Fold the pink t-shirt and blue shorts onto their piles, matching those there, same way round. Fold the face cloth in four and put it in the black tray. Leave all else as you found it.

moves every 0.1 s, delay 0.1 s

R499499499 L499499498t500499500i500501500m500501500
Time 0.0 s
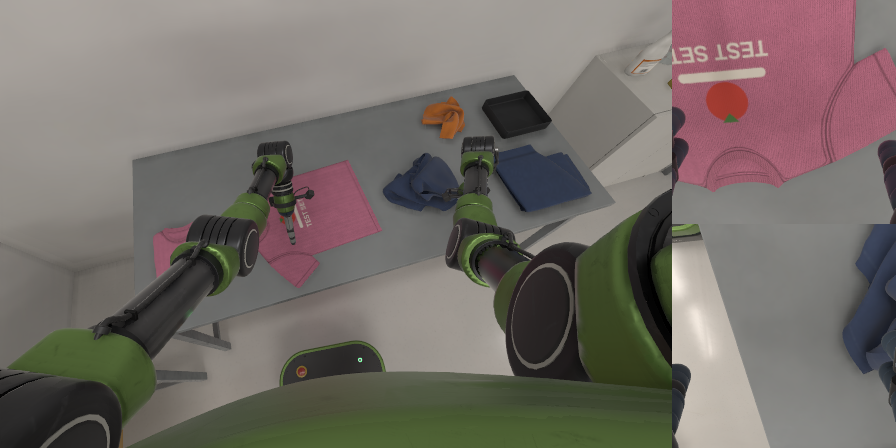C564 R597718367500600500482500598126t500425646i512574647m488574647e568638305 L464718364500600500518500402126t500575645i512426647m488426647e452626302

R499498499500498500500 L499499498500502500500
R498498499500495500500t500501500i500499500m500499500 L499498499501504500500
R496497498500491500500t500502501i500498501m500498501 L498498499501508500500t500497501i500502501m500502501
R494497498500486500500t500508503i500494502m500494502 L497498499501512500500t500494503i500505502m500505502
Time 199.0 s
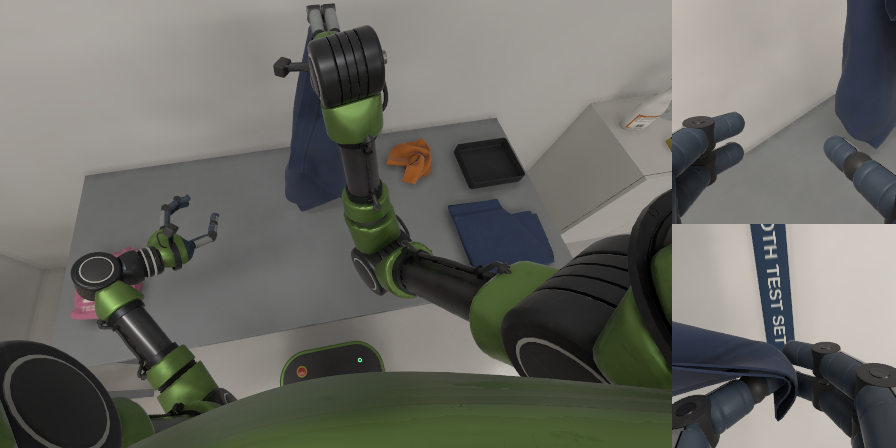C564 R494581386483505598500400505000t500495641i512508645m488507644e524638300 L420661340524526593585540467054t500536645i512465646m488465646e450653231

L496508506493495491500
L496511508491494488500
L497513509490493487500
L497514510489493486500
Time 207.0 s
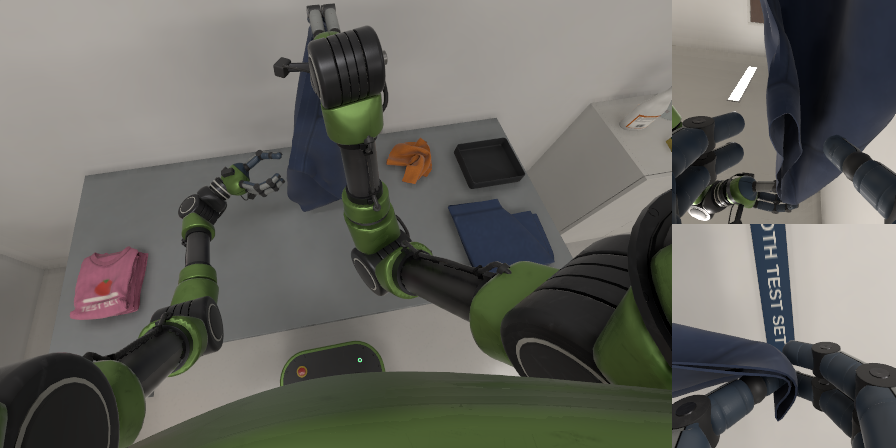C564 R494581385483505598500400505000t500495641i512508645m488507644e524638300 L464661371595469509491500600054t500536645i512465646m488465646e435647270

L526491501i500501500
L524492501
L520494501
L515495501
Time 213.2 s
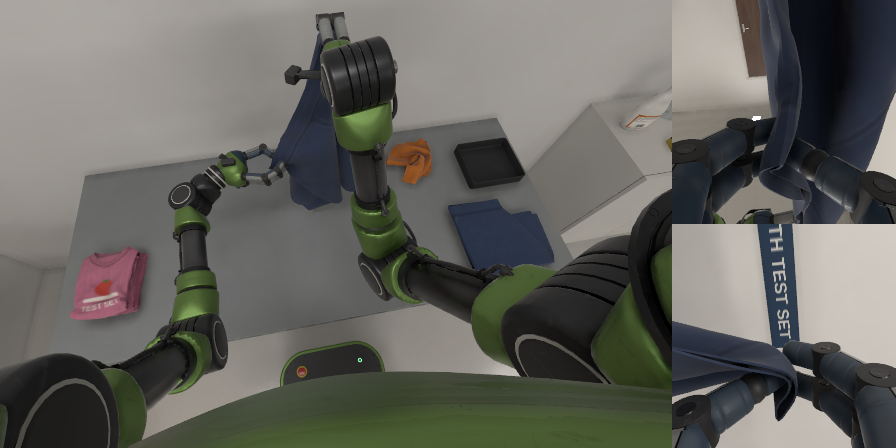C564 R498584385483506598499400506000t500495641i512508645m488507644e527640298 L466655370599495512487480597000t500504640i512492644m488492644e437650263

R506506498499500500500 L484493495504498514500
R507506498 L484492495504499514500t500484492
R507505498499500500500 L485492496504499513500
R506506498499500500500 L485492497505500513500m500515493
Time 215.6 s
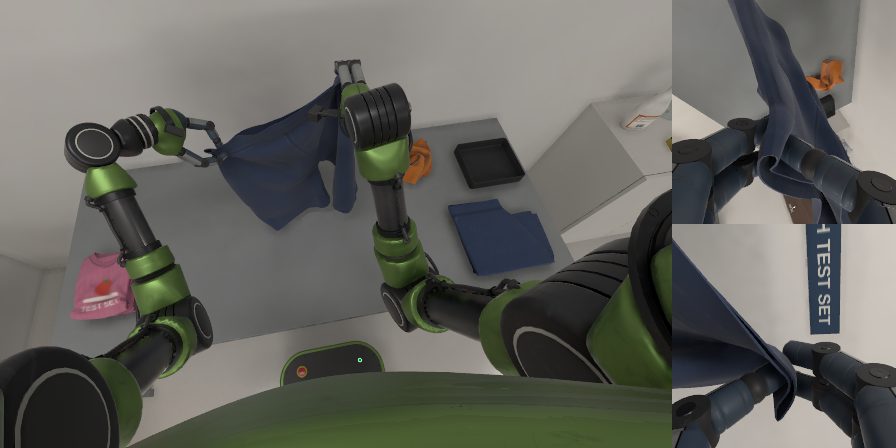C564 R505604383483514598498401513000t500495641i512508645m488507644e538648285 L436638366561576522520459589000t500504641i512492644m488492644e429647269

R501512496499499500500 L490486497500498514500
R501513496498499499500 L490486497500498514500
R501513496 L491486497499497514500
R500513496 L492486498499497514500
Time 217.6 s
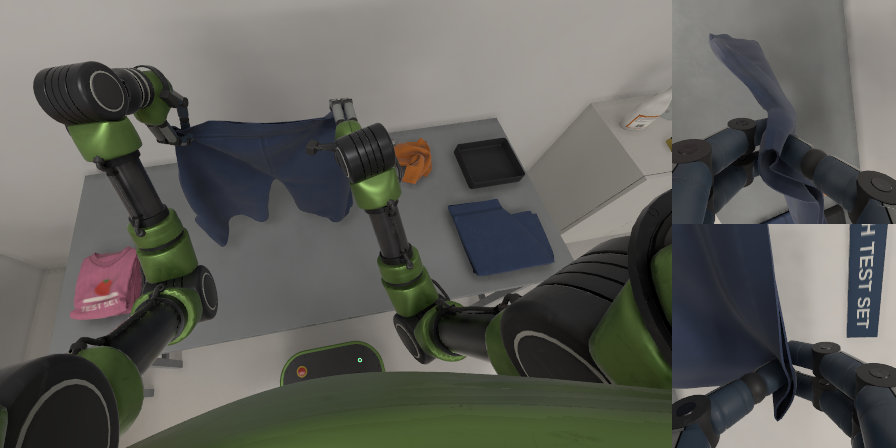C564 R503623379482519597496402519000t500496641i512508645m488507644e544652272 L423623365504597525518475595000t500504641i512492644m488492644e432641283

hold
hold
hold
hold
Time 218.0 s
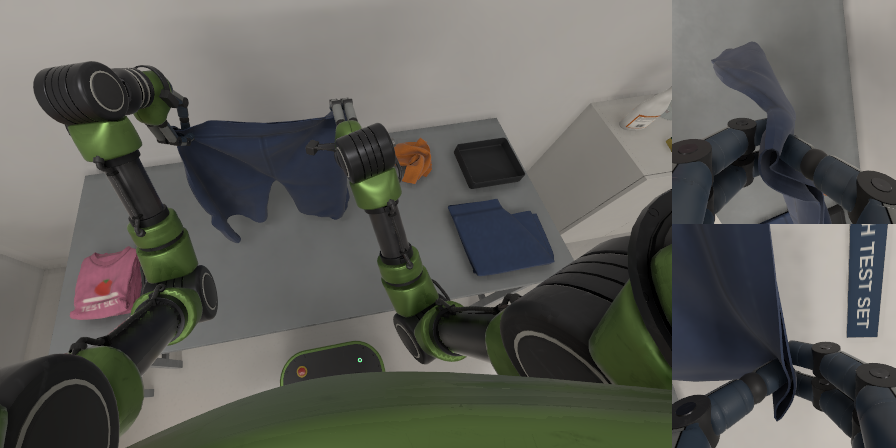C564 R503623379482519597496402519000t500496641i512508645m488507644e544652272 L423623365504597525518475595000t500504641i512492644m488492644e432641283

hold
hold
hold
hold
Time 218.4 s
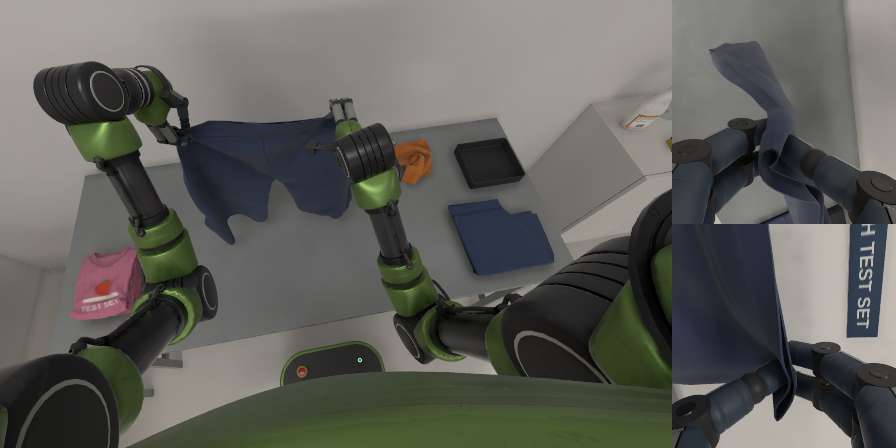C564 R503623379482519597496402519000t500496641i512508645m488507644e544652272 L423623365504597525518475595000t500504641i512492644m488492644e432641283

hold
hold
hold
hold
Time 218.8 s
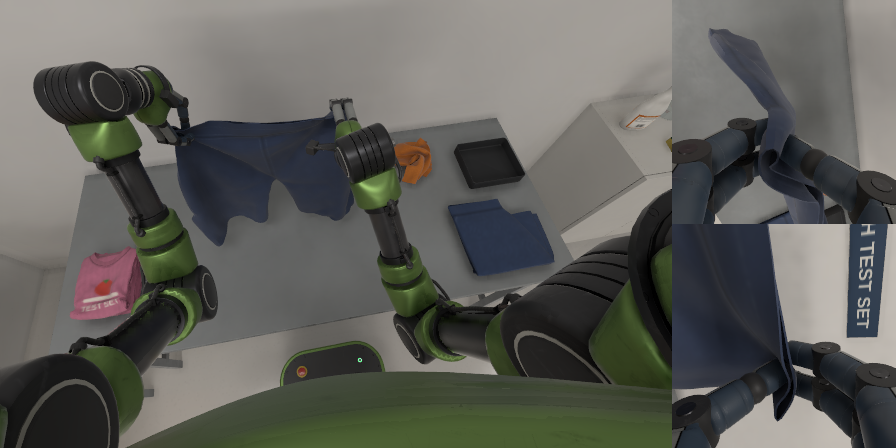C564 R503623379482519597496402519000t500496641i512508645m488507644e544652272 L423623365504597525518475595000t500504641i512492644m488492644e432641283

hold
hold
hold
hold
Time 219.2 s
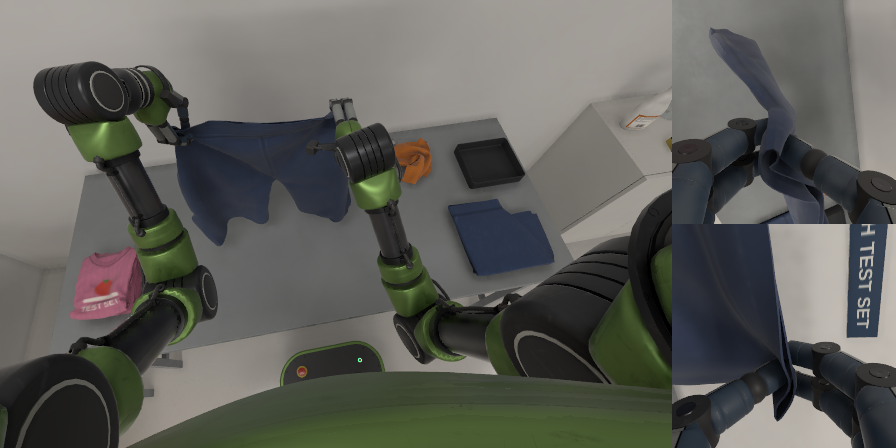C564 R503623379482519597496402519000t500496641i512508645m488507644e544652272 L423623365504597525518475595000t500504641i512492644m488492644e432641283

hold
hold
hold
hold
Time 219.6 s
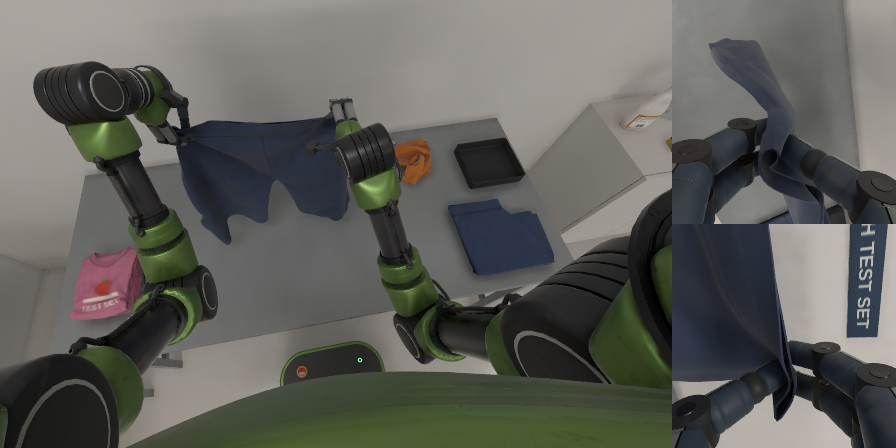C564 R503623379482519597496402519000t500496641i512508645m488507644e544652272 L423623365504597525518475595000t500504641i512492644m488492644e432641283

hold
hold
hold
hold
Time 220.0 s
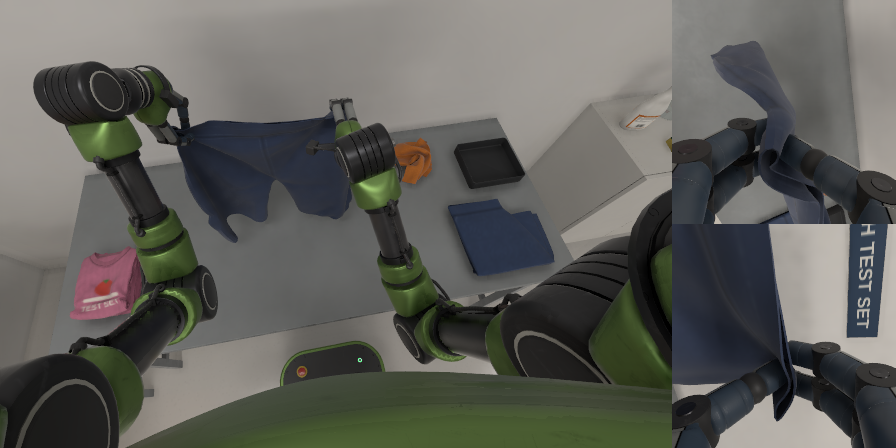C564 R503623379482519597496402519000t500496641i512508645m488507644e544652272 L423623365504597525518475595000t500504641i512492644m488492644e432641283

hold
hold
hold
hold
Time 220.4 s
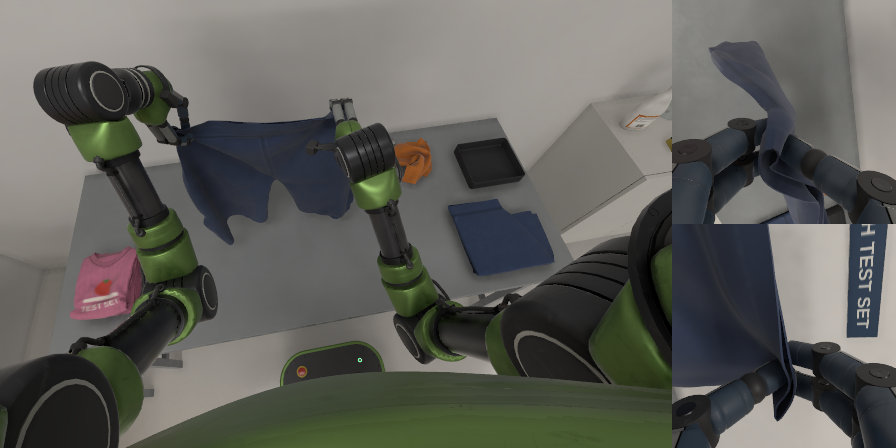C564 R503623379482519597496402519000t500496641i512508645m488507644e544652272 L423623365504597525518475595000t500504641i512492644m488492644e432641283

hold
hold
hold
hold
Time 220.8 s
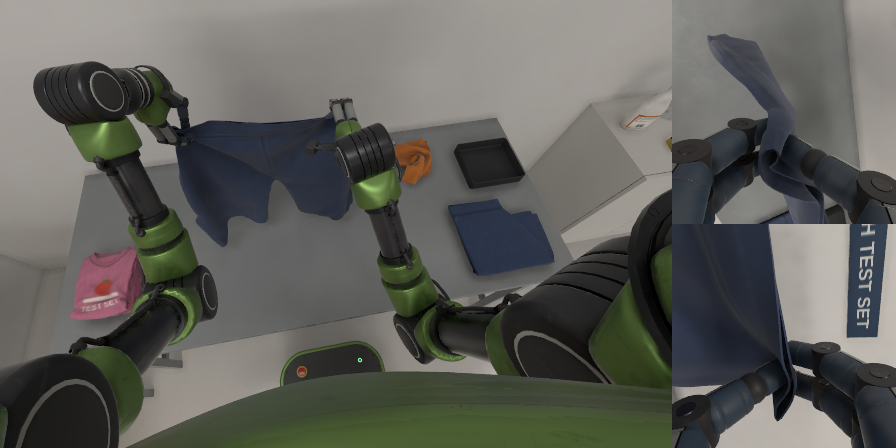C564 R503623379482519597496402519000t500496641i512508645m488507644e544652272 L423623365504597525518475595000t500504641i512492644m488492644e432641283

hold
hold
hold
hold
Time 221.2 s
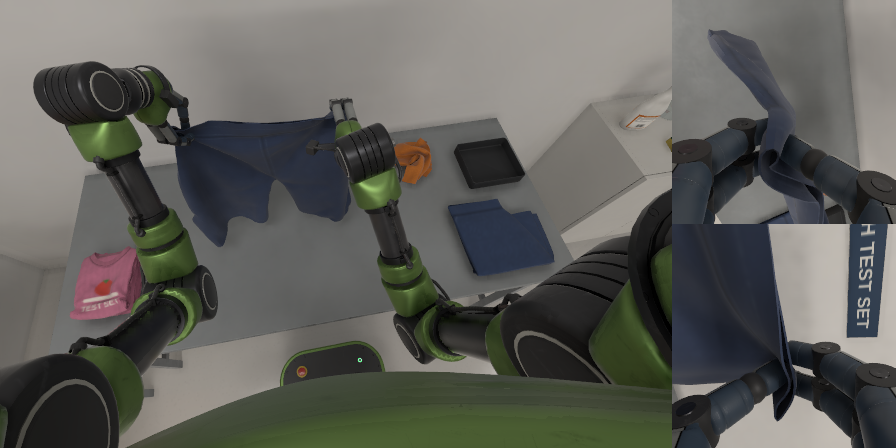C564 R503623379482519597496402519000t500496641i512508645m488507644e544652272 L423623365504597525518475595000t500504641i512492644m488492644e432641283

hold
hold
hold
hold
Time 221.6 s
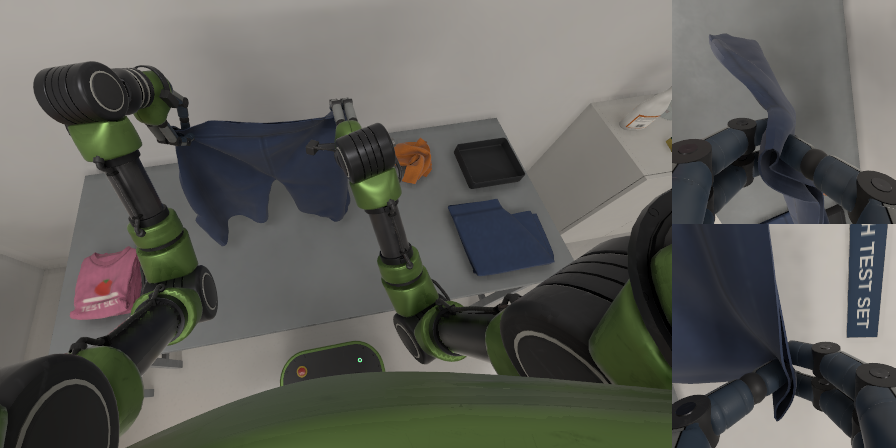C564 R503623379482519597496402519000t500496641i512508645m488507644e544652272 L423623365504597525518475595000t500504641i512492644m488492644e432641283

hold
hold
B499500500
B492500500
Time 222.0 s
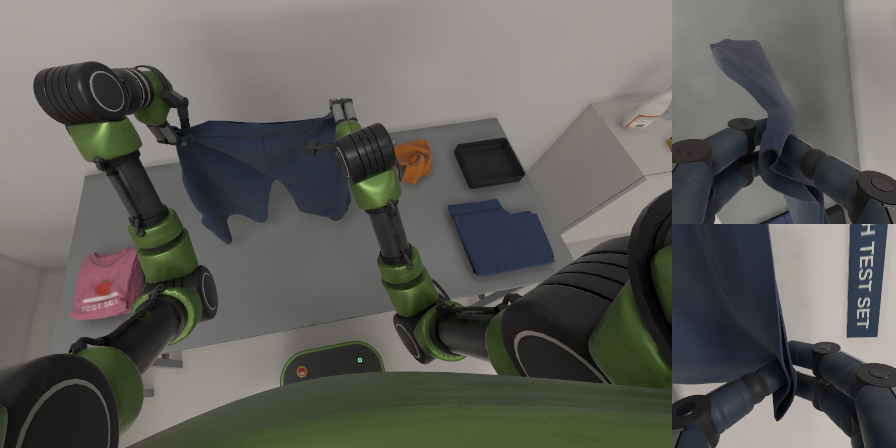C564 R503623379482519597496402519000t500496641i512508645m488507644e544652272 L423623365504597525518475595000t500504641i512492644m488492644e432641283

B480500500
B467500499
B455500499
B445500499
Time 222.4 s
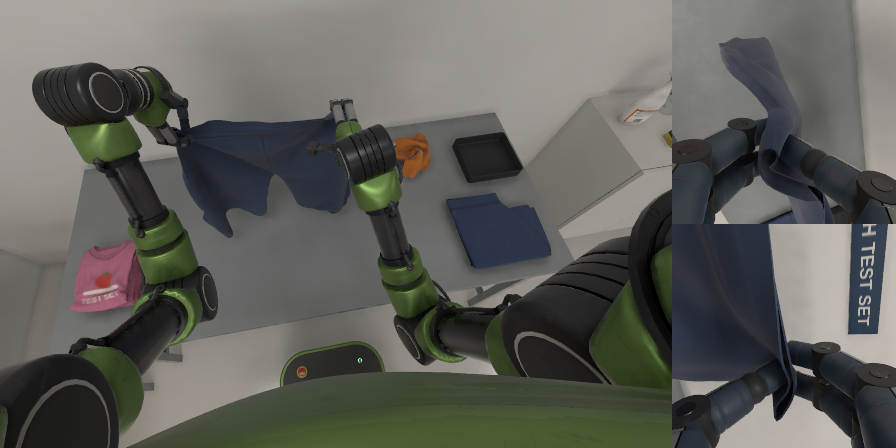C564 R503623377482520596496402519000t500496641i512508645m488507644e544652270 L424623364504597524518476595000t500504641i512492644m488492644e432641282

B439500500
B436500500
B437500499
B440500499
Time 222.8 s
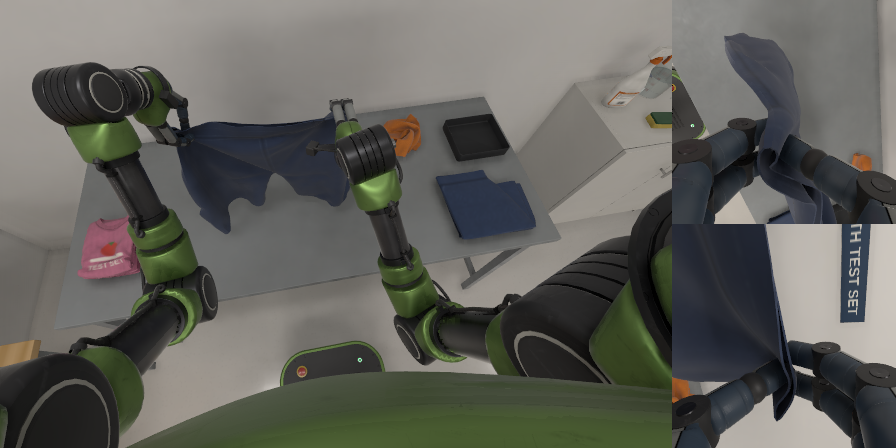C563 R503622379482519597497402518000t500495641i512508645m488507644e543652276 L423622365504597525518475595000t500504641i512492644m488492644e431641287

B446500499
B454500500
B465500500
B477500500
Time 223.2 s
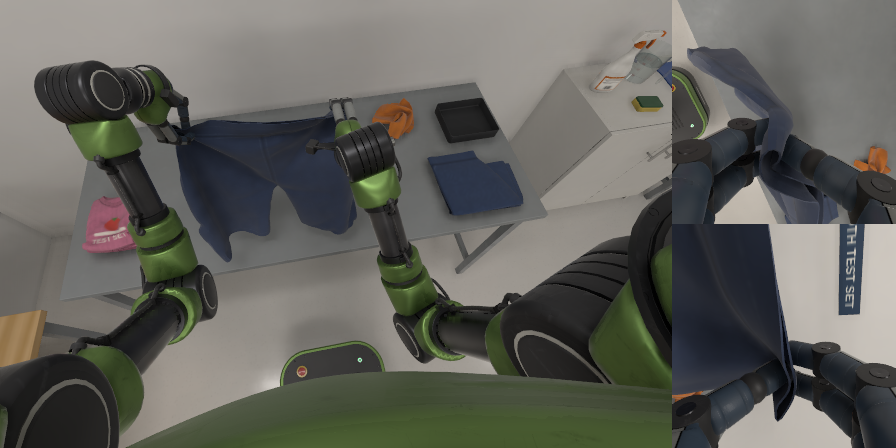C563 R502623380482519597497402518000t500496641i512508645m488507644e543652276 L423622366504597525518475595000t500504641i512492644m488492644e431641287

B490500499
hold
hold
hold
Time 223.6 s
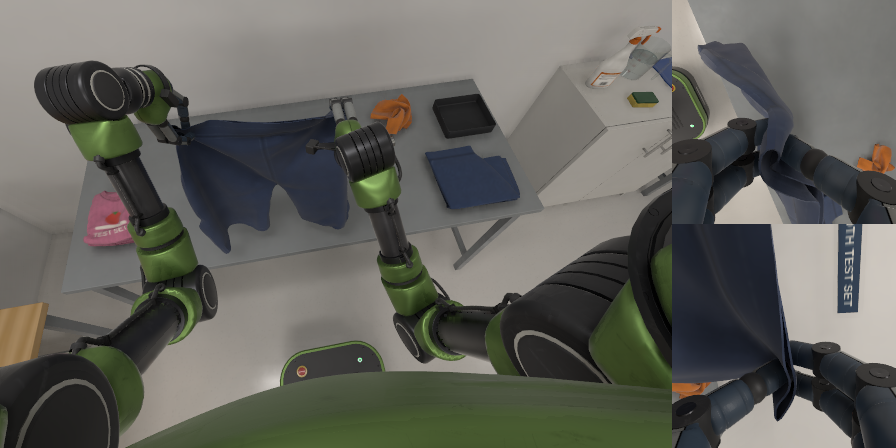C563 R502623380482519597497402519000t500496641i512508645m488507644e544652273 L423622366504597525518475595000t500504641i512492644m488492644e432641284

hold
hold
hold
hold
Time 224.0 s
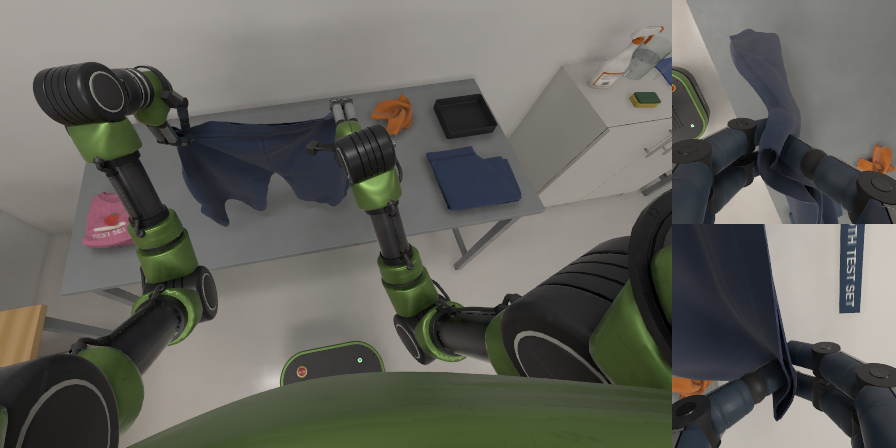C564 R503623379482519597496402519000t500496641i512508645m488507644e544652271 L424622365504597525518475595000t500504641i512492644m488492644e432641283

hold
hold
hold
hold
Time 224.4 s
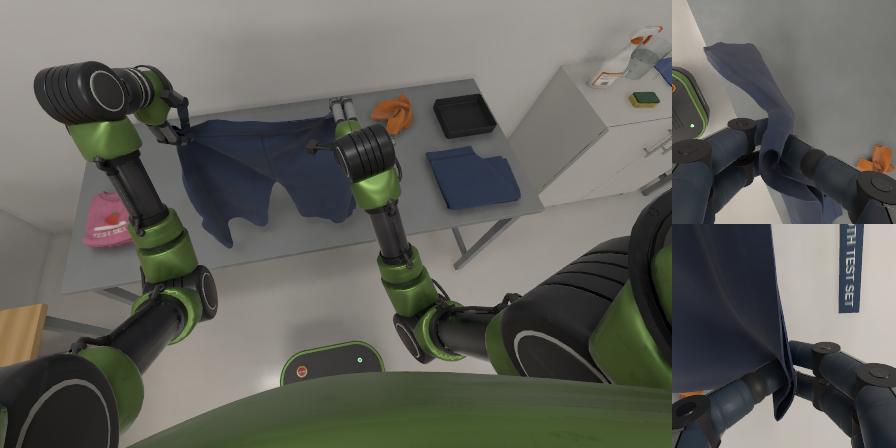C564 R503623379482519597496402519000t500496641i512508645m488507644e544652272 L423623366504597524518475595000t500504641i512492644m488492644e432641283

hold
hold
L501499498
hold
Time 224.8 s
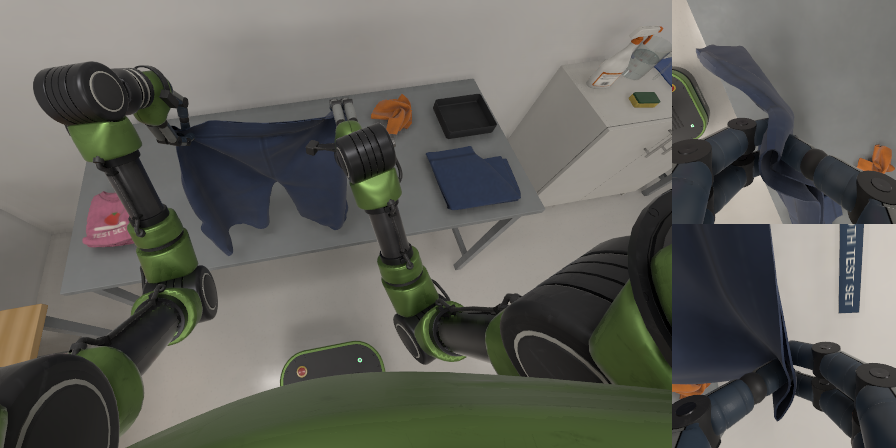C564 R503623379482519597496402519000t500496641i512508645m488507644e544652272 L423622365504597525518475595000t500504641i512492644m488492644e432641283

R500500500
R501505500e499505502 L500505499e500505501
R501513499e499514501 L500513499e500514501
R501523498e500522500 L501523498e500522500
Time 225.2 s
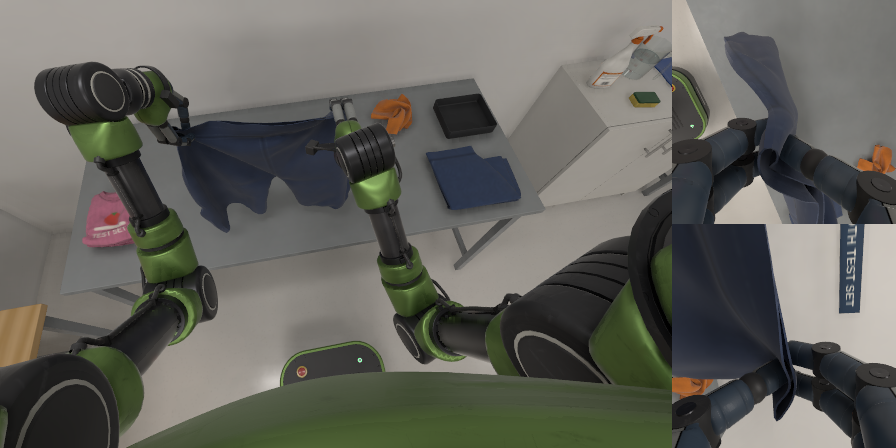C564 R503623379482519597496402519000t500496641i512508645m488507644e544652272 L423623365504597524518475595000t500504641i512492644m488492644e432641283

R501529498e501526498 L501528498e501527498
R501530498e501527498 L501530498e501528498
R501528499e500527500 L500528499e500527499
R500522499e498526503 L500522499e499525503
